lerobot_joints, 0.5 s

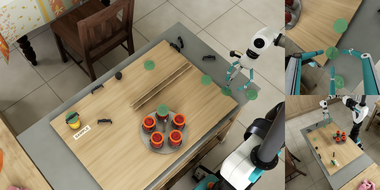R joints 103 101 -105 114 -73 78 -79, 353 -367 58, 0 38 -93, -1 -93 -38, 72, tips 0 -42 200, 37 21 200, -36 21 199. Torso joints 260. Base. Camera 33 514 1461, 36 -32 -88, -67 -75 0
{"j1.pos": 103.1, "j2.pos": 100.8, "j3.pos": -104.7, "j4.pos": 114.5, "j5.pos": -73.1, "j6.pos": 78.1, "j7.pos": -79.0, "grip.pos": 41, "thumb_x.pos": 0.0, "thumb_y.pos": -42.2, "thumb_z.pos": 199.7, "index_x.pos": 36.9, "index_y.pos": 20.9, "index_z.pos": 199.9, "middle_x.pos": -36.4, "middle_y.pos": 21.2, "middle_z.pos": 199.1, "t1.pos": 260.2, "forward.pos": 0.0, "left.pos": 0.0, "turn_left.pos": 0.0}

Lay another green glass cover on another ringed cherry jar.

{"j1.pos": 103.0, "j2.pos": 100.3, "j3.pos": -105.8, "j4.pos": 114.6, "j5.pos": -73.7, "j6.pos": 76.9, "j7.pos": -78.9, "grip.pos": 41, "thumb_x.pos": 0.0, "thumb_y.pos": -42.0, "thumb_z.pos": 199.7, "index_x.pos": 36.8, "index_y.pos": 20.8, "index_z.pos": 200.0, "middle_x.pos": -36.1, "middle_y.pos": 21.2, "middle_z.pos": 199.1, "t1.pos": 260.1, "forward.pos": 0.1, "left.pos": 0.0, "turn_left.pos": 0.0}
